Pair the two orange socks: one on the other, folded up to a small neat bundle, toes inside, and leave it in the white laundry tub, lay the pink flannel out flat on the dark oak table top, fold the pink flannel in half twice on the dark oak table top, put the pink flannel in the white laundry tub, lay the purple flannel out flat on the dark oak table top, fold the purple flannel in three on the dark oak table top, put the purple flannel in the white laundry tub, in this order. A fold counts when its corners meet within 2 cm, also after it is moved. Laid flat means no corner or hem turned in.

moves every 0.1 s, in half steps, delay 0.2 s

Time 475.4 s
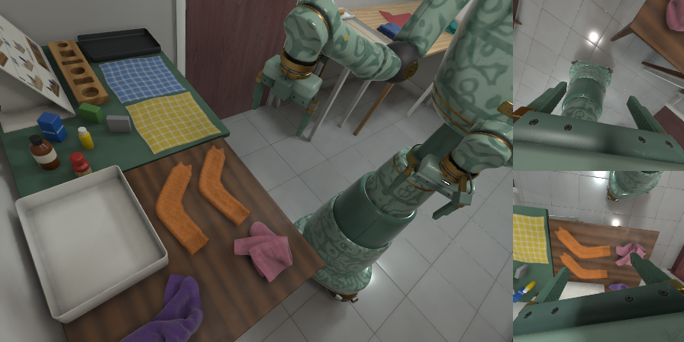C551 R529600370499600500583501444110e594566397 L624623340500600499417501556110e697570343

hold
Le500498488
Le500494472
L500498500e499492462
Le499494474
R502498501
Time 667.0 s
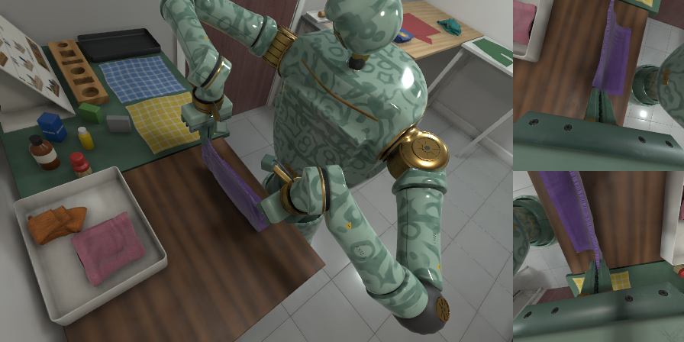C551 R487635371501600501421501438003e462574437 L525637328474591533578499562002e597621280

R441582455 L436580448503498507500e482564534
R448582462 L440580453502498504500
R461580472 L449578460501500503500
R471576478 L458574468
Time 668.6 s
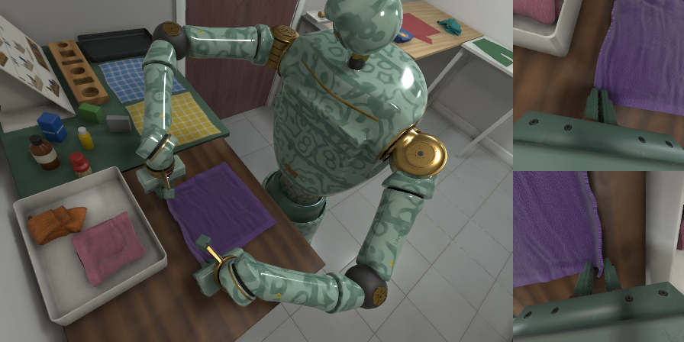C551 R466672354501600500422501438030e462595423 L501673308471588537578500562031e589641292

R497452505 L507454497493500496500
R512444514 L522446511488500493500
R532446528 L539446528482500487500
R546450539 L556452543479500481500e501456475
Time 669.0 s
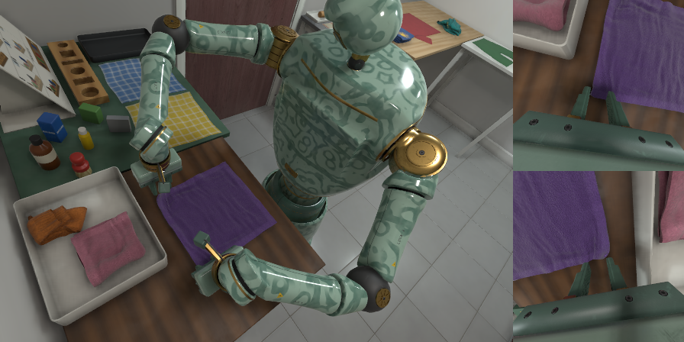C551 R465663355500600500422500438030e461590426 L503664308473590533578501562030e588635289

R554454546 L564456550474500477500e495446476
R557456548 L567458552472500476500e488434477
R556456547 L566460549474500477500
R551460544 L562464544476500478500
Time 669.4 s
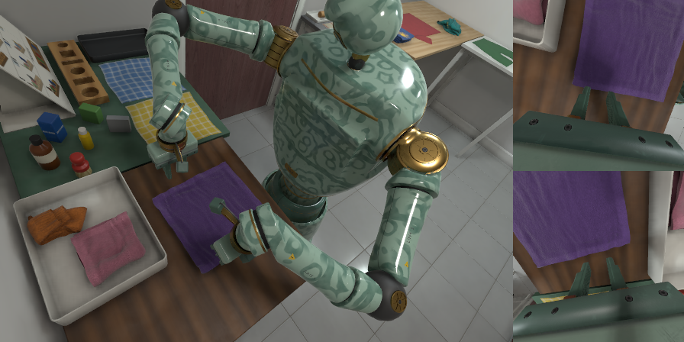C551 R476653364500600500422500438030e460583434 L515655317486598515578501563030e587623284

R539470532 L548472533481500482500
R527480521 L532482524488502488500
R514490511 L516492512495502492500
hold
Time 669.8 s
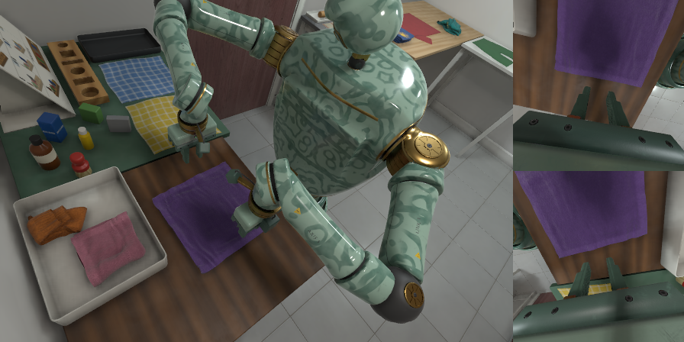C551 R484647372500600500422500437030e460580440 L525649324498600501578501563030e583610281

hold
hold
hold
hold
L501498503
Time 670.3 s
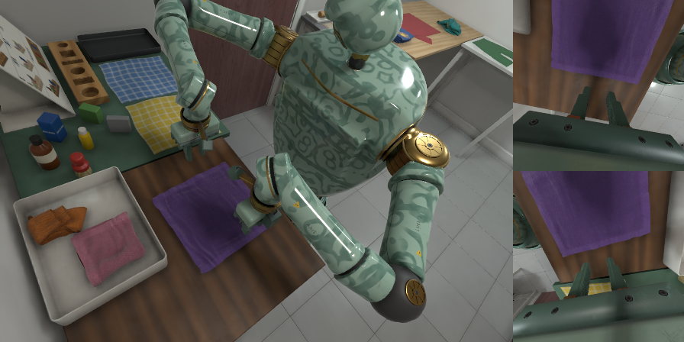C551 R485646372501600500422501438030e460580440 L526648325500600500578500562030e582609281

hold
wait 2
R514508508500500500506 L512508512499500502506
R528520519 L524520526499498502500
R547536535501498503500 L543538544499498502500e508530502
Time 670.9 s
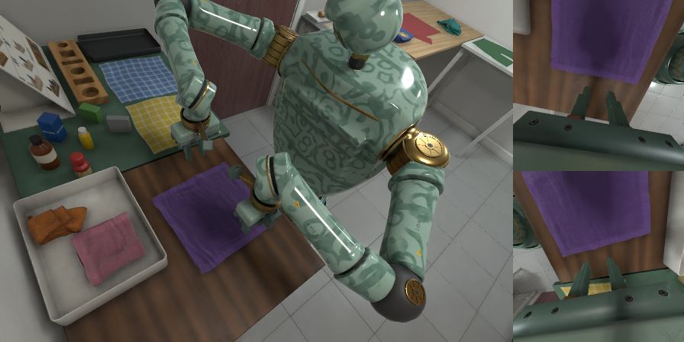C551 R486647373501600500422501438037e460580440 L526649326499600500578500562037e583609281

R561550546500498504500 L559552561499498502500e508540507
R573556550498498503500 L568560569498498503500e506544510
R574558551499498502500 L567562568498498503500e501546514
R561560543499498502500 L555562556499498502500e499550518
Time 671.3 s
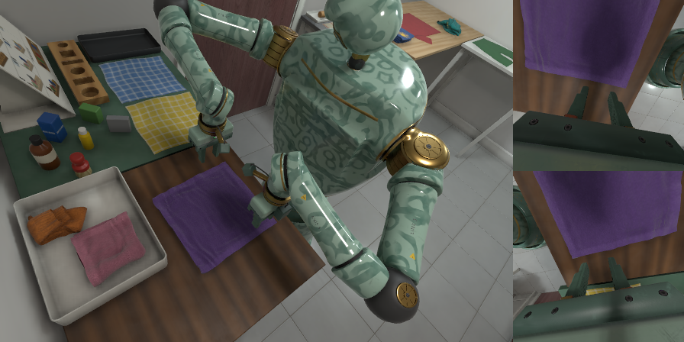C551 R498657381499600499423499437036e459585440 L538660338497600499577503564036e584617283

R543560530499498502500 L538558541e503552518
R525556517499498502500 L522556522500500500500e511550516
R509548508497500501500 L508550507e517544515
R502536504497500501500 L502538501e517532510
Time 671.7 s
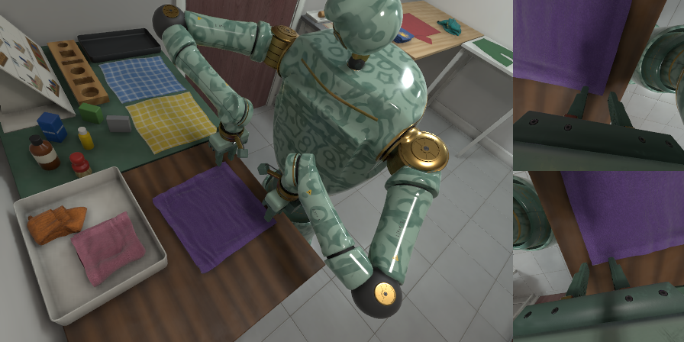C551 R507671388497600499423497436036e459594437 L546673347496600498577504564036e585628286

R501524503 L500524500e512520507
Le507510504
R500504500
L500504500
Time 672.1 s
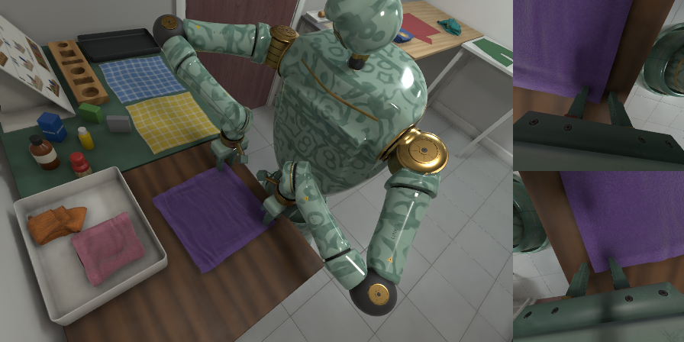C551 R508676388497600497423496436037e459597436 L546678347496600498577505564037e587632288

hold
R500504500500500500464 L500504500501500498463
hold
hold
hold
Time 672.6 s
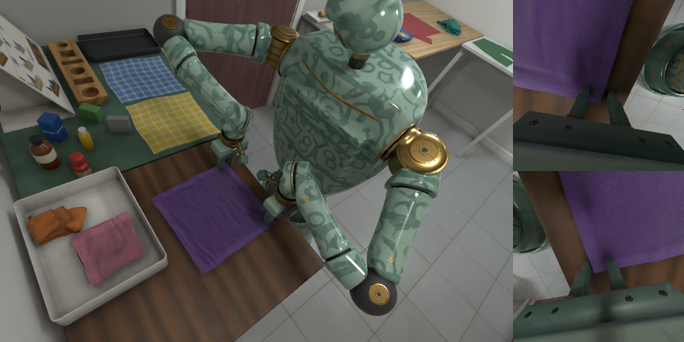C551 R507676388496600496423495436004e459597436 L546678347496600497577505564005e587632288

hold
hold
R498494499502500497500 L498496499
R494482494505500496500 L492482493503498495500
R482468483506500494500 L480464483504498493500
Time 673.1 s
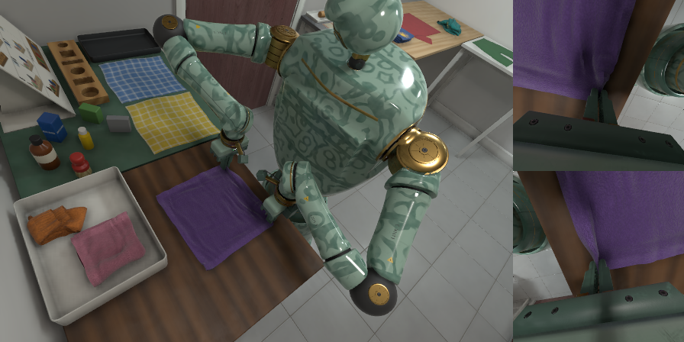C551 R507675388497600497423496436004e459597437 L546677347496600498577505564004e587632287

R471456474507500492500 L466452475507500492500
R465460470509500489500 L457456470508500491500
R464468467511500486500 L455466466510500487500
R472480472510500487500 L464478474512500488500e491488499
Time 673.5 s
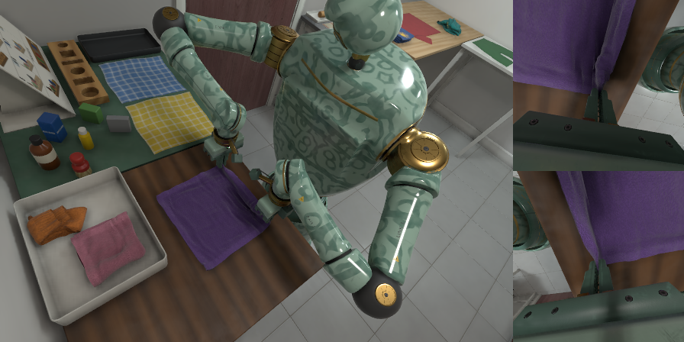C551 R503668384501600501423502436004e459593437 L541670343501600502576498564004e585626285

R482492483508500491500 L477488484510500492500
R492498493504500493500e501494494 L490496494
R498498499 L497498498
hold
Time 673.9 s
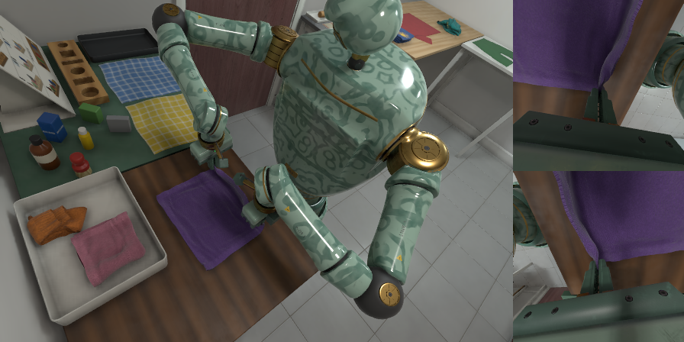C551 R497665379510599508424513436004e459590436 L534666338509599509576488564004e583622285

hold
hold
hold
hold
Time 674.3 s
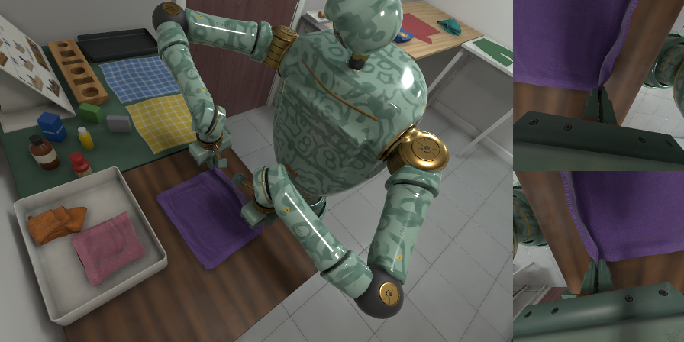C551 R497665379510599508424513436004e459590436 L534666338508599509576488564004e583622285

L500502500
hold
hold
hold
hold
